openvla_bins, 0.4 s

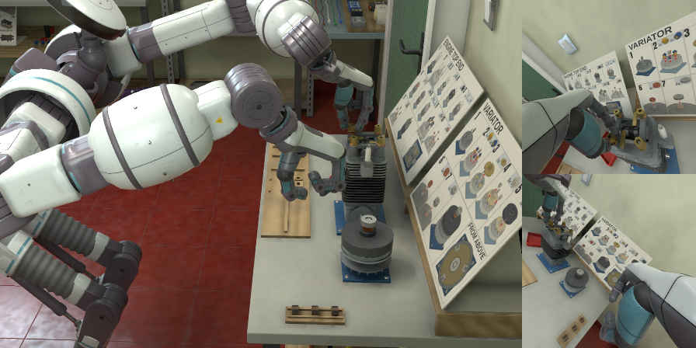R 94 43 1157, 1 87 49, 96 -15 24, 9, tips 24 37 133, 26 79 135, 9 54 93. L 217 -122 1531, 5 86 51, -85 31 -43, 0, tips 9 -45 152, 36 -66 154, 9 -55 87. Base. Camera 896, -1 -87 -49

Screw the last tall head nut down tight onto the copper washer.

128 128 128 128 128 128 19 128 128 128 128 128 128 128 128 128 128 128 128 128 128 128 17 139 135 128 118 121 128 128 128 128 128 128 128
